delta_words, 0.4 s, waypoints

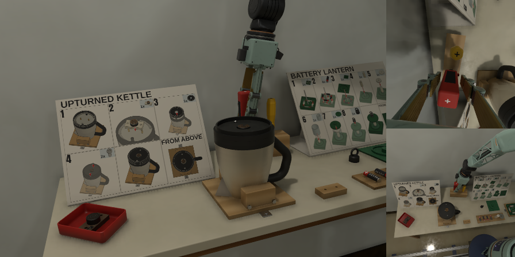R 158 282 1043, -20 98 -2, 13 0 -99, 67. Camera 1194, -2 29 96, 100 7 0

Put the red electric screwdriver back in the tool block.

R up 46 open 42
